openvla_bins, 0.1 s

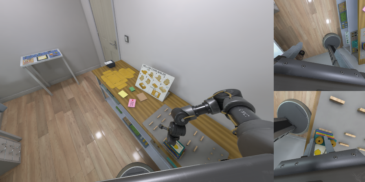R 231 361 673, 0 70 72, 34 -68 66, 31. L -501 61 289, 0 70 72, 99 -9 9, 110. Base. Head -7 46. Camera 820, 0 -70 -72

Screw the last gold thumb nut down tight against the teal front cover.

128 128 128 128 128 128 49 128 128 128 128 128 128 255 128 128 128 128 128
